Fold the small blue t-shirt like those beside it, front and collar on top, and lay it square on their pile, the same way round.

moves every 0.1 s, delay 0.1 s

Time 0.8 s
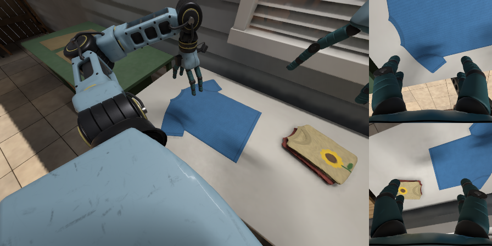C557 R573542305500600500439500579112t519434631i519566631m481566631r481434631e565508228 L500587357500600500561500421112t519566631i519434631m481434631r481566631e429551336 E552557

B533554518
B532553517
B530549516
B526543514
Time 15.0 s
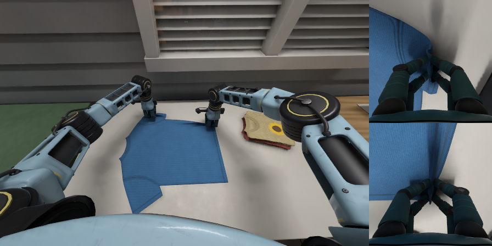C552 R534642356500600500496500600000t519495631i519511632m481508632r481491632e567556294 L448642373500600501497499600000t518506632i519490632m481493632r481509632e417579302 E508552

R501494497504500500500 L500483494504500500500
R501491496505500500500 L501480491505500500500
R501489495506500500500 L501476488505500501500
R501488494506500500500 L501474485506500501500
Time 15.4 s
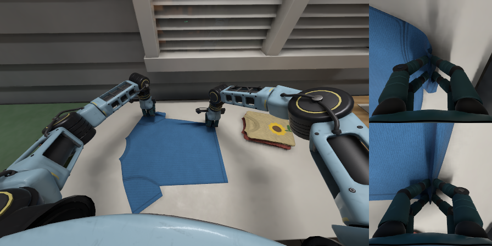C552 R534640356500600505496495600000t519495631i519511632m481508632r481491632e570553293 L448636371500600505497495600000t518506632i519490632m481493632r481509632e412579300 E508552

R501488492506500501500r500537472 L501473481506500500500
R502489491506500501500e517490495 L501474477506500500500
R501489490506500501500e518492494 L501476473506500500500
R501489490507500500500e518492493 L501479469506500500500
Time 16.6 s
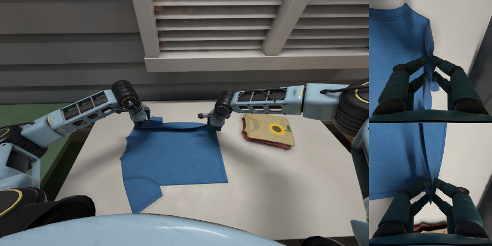C552 R534633347499596527497473596000t519495631i519511632m481508632r481492632e585543288 L449620343499596528497472596000t518506632i519490632m481493632r481509632e388574284 E508552

R501502487507500500500e511504495 L502507462506500500500
R501503488507500500500e511505495 L502510463506500500500
R501505488507500501500 L502513465506500500500
R500506489507500501500 L501517468506500501500
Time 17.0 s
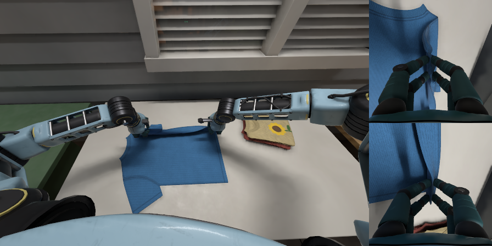C552 R534633344499594534497466594000t519495631i519511632m481508632r481492631e589543286 L449622331499594535497465594000t518506632i519490632m481493632r481509632e383572277 E508552

R500507490507500501500 L502519471506500500500
R500508491507500500500e506511498 L501521474506500500500
R501509492507500500500e508514497 L501522478506500500500
R501510493506500500500e508517497 L501523482506500500500
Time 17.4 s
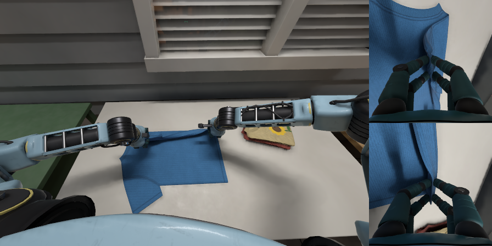C552 R534636341498591542497458591000t519495631i519511632m481508633r481492631e591545285 L449629323498591542496458591000t518506632i519490632m481493632r481509632e380572272 E508552

R501509495506500501500e505513498 L502522486506500500500
R500508496505500501500 L501520490505500500500
R500507497505500500500 L501517493504501500500
R500506498 L500514495503501500500
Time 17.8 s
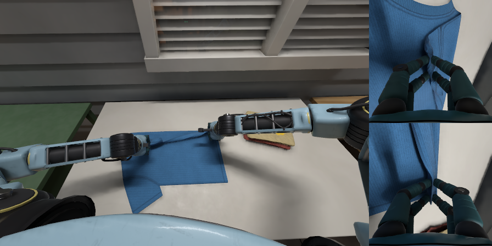C552 R534639340498588547497453588000t519495631i519512632m481508633r481492631e593549284 L449636319498588547496453588000t518506632i519490632m481493631r481509632e379574269 E508552

R501504498503500500500 L500510498503500500500
R501503499 L500507498
L501504499
hold
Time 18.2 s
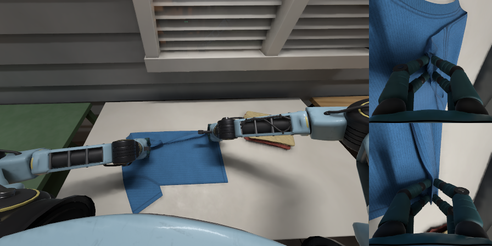C552 R534640340498587550497450587000t519495631i519512632m481508633r481492631e593551284 L449639318499587550497450587000t518506632i519490632m481493631r481509632e379575268 E508552

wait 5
R500500500 L500500500
hold
hold
hold
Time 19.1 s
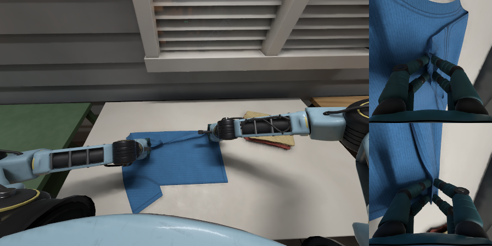C552 R534641340498587550497450587000t519495631i519512632m481508633r481492631e593551284 L449640318499587550497450587000t518506632i519490632m481493631r481509632e379576268 E508552

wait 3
R501499499t500524484i500462474m500463472r500535475 L500498499t500474483i500537474m500535474r500464474
R501498499t500511492i500477486m500478485r500520487 L500497499t500487491i500522486m500520486r500478486
R501497499t500491499i500500497m500503496r500497497 Lt500508498i500498497m500496497r500502497
R500496499499500500500t500481500i500512499m500515498r500484499 L501497499499500501500t500517499i500486500m500484500r500514499
R500496499498500500500t500480501i500515500m500517499r500482501 L501496499498500500500t500519500i500483501m500482501r500517500
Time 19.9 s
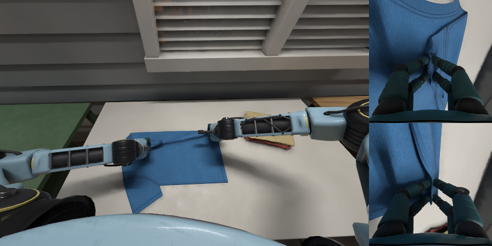C552 R534640340498587550497450587001t519493630i519511631m481509631r481492630e593551284 L449639318499587550497450587000t518508631i519491630m481492630r481509631e379575268 E508552

R500496499497500500500i500515501m500516501r500483502 L501496498497500500500m500484501
R500496498496500500500t500495501i500507501m500507501r500493501 L500496498496500500500t500505500i500493500m500493500r500507500
R500496497494500500500t500501500i500502500m500501500 L500496497494500500500i500498500m500498500r500501500
R501495496492500499500t500501500i500499500r500502500 L500495496492500500500
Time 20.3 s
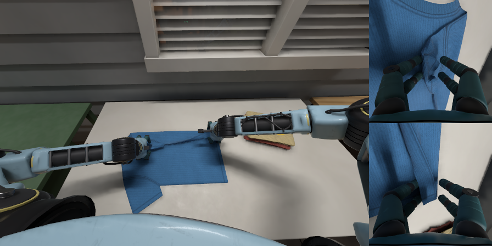C552 R534639340498588547497453588034t519474631i519525631m481525631r481475631e593550284 L450638318498588547497453588034t518526631i519476631m481475631r481525631e379575269 E508552

R501494495490500499500t500504499i500493499m500493499r500508499 L500494495490500500500t500499500
R501492494488500499500t500507498i500487497m500488497r500513497 L501492494488500500500
R501490493486500500500i500490498m500490498r500510498 L501490494486500500500
R500487494485500500500t500498501i500504501m500504501r500495501 L500487495485500499500
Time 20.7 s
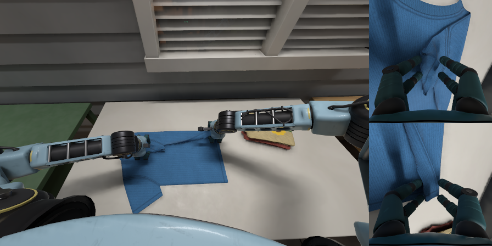C552 R534638338499592538497462592026t519478630i519520630m481520630r481481630e593548285 L449637317498593538497462592033t518525631i519475631m481475631r481524631e379574270 E508552

R500484497484500500500 L499484498485500499500
R499482500485500500500e491491504 L496482505485500499500
R499480504486500500500e490494505 L492480512486500500500
R499481507487500500500t500499500e488495506 L486481522487500499500
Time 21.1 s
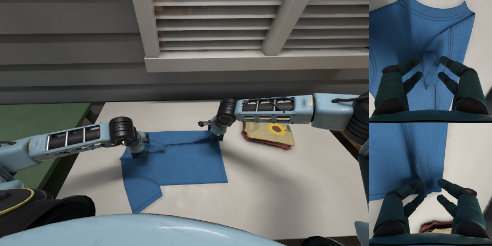C552 R534633337499598522497478598029t519477631i519522631m481522631r481478631e591546285 L449632316499598522496478597033t518524631i519475631m481475631r481524631e380573272 E508552

R499483510488500500500e487500507 L480482530488500499500
R499487511490500499500 L475486537490500499500
R498490512492500500500 L471489541492500500500
R499494511493500500500 L470493541494500500500
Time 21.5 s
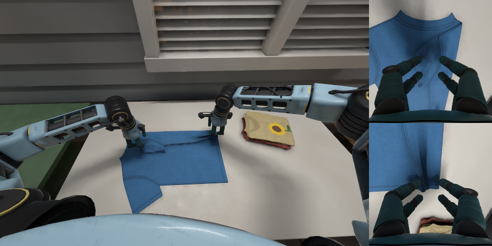C552 R534628339499600508497492600031t519476631i519524631m481524631r481476631e587544287 L443627324500600508496492600033t518524631i519475631m481475631r481524631e381571275 E508552

R499497510495500500500 L471497539495500500500
R499500508496500500500 L477500531
R499502505 L483501522498500500500
R500501503 L490501512
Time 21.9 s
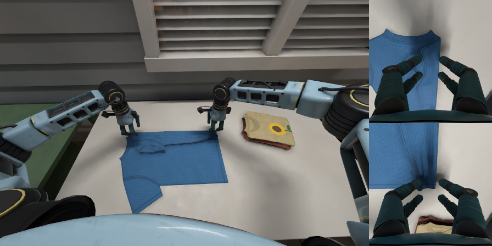C552 R533626343500600501497499600031t519476631i519524631m481524631r481476631e583546289 L434626337501600501496499600033t518524631i519476631m481475631r481524631e384571278 E508552

L495500505500500501500
hold
hold
R501500499
